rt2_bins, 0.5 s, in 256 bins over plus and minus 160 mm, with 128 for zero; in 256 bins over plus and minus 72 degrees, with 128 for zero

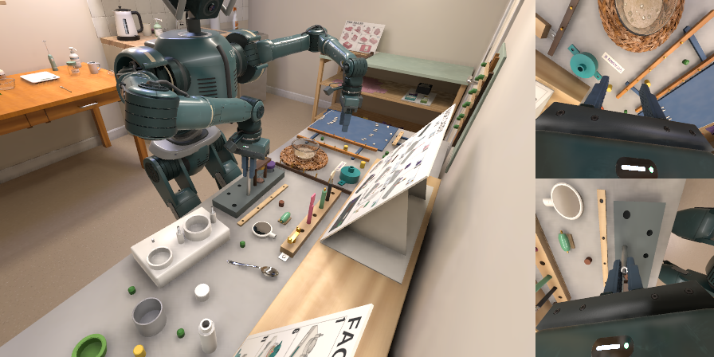R 309 -92 112, -1 0 -100, -97 -25 1, 10. L 442 323 163, 1 -1 -100, -50 86 -1, 54. Base. Camera 741 -650 605, -44 68 -59, 82 57 4

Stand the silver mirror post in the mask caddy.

0 128 128 121 128 128 128 255 128 128 128 128 128 128 130 128 128 128
